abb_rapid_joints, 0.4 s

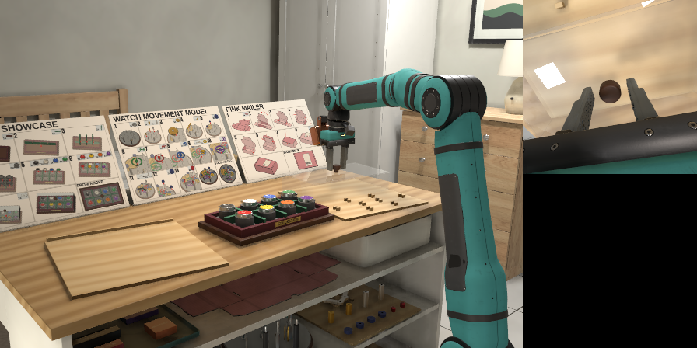R joints 45 12 88 0 80 -12, 567 -509 93, 0 0 -100, 54 84 0, 46. Base. Camera 47 1175 485, 42 -88 -23, -90 -43 1
MoveAbsJ [45.1,11.7,87.5,0.0,80.3,-12.2], vmax, fine, tool0;
g_MoveTo 45.8;
Set_base [0.0,0.0,0.0];

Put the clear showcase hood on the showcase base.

MoveAbsJ [45.1,11.7,88.0,0.0,79.8,-12.2], vmax, fine, tool0;
Set_base [-0.1,0.0,0.0];
